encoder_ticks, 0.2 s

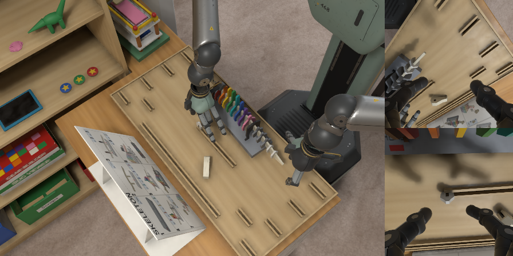R joints 109 18 -126 89 -57 14 70, 597 -112 84, 9 3 -100, -1 100 3, 48, tips 0 -34 145, 23 102 129, 0 32 147, -23 101 130. L joints 122 49 -117 110 -71 16 11, 533 238 202, 11 -13 -98, 76 65 0, 60, tips 0 40 145, 23 -102 129, 0 -38 146, -23 -103 129. Torso joints 684. Base. Camera 971 438 1258, -25 -40 -88, -79 61 -5
3288,2257,618,3065,1397,2205,2848,48,0,-34,145,23,102,129,0,32,147,-23,101,130,3431,2605,720,3300,1244,2234,2175,60,0,40,145,23,-102,129,0,-38,146,-23,-103,129,684,0,0,2048

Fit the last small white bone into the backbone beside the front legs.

3272,2258,617,3063,1408,2188,2839,49,0,-33,145,23,102,129,0,32,147,-23,103,130,3430,2605,720,3300,1245,2233,2175,61,0,41,145,23,-102,129,0,-38,147,-23,-102,129,685,0,0,2048
